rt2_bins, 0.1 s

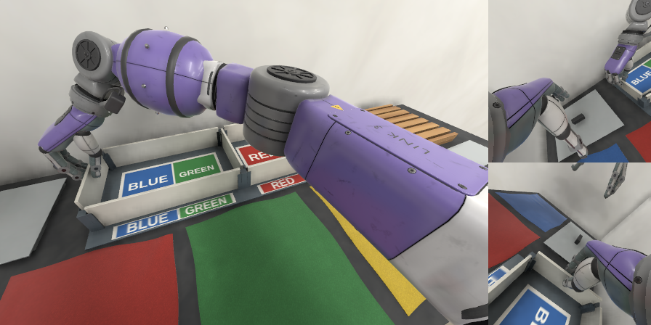R 573 173 70, -1 5 -100, -10 99 5, 1, tips 15 39 125, 22 55 125, 4 54 125, -12 53 121. L 470 360 228, 0 0 -100, -100 0 0, 96, tips 15 12 123, 21 -106 124, 4 -106 125, -12 -107 122. Base. Head -20 41. Camera 211 -29 337, 71 -26 -66, -34 -94 0

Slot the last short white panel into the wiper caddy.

0 128 128 127 128 128 128 255 128 128 128 128 128 128 128 128 128 128 128 128 128 128 128 128 128 128 0 128 128 128 128 128 128 128 128 128 128 128 128 128 128 128 128 128
